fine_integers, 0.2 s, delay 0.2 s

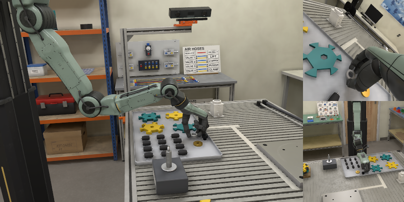R 713 80 25, 0 0 -100, 91 40 0, 28, tips 19 30 149, 31 78 150, 8 75 149, -13 49 73. Base. Camera 687 -980 517, -15 94 -30, 99 14 -4
71343,8032,2544,17119,26300,27,2760,1922,3003,14877,3142,7815,15021,825,7533,14930,-1315,4857,7261,0,0,0

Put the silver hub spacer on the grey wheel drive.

71010,6699,8512,17123,26309,9,1263,2051,4315,14585,3026,7104,14827,808,7061,14760,-1317,4983,6859,-1,0,-2
